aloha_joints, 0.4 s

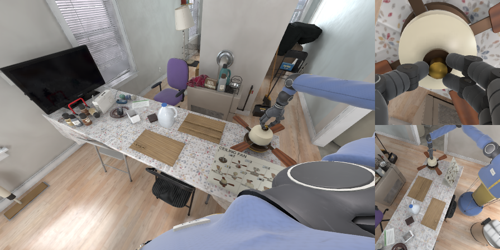R joints 41 90 -57 87 -74 0 21, 514 -862 989, -1 0 -100, 40 91 0, 20, tips 0 -23 175, 15 21 177, -15 18 176. Torso joints 881. Base. Head -23 46. Camera 128 -43 1698, 64 -27 -72, -39 -92 -1
[0.711, 1.563, -0.994, 1.515, -1.294, 0.007, 0.367, 0.13, 0.000, -0.023, 0.175, 0.015, 0.021, 0.177, -0.015, 0.018, 0.176, 0.881, 0.000, 0.000, 0.000, -0.399, 0.799]

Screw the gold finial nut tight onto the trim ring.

[0.702, 1.558, -0.978, 1.511, -1.304, 0.006, -0.399, 0.11, 0.000, -0.020, 0.175, 0.015, 0.020, 0.177, -0.015, 0.018, 0.177, 0.881, 0.000, 0.000, 0.000, -0.397, 0.799]
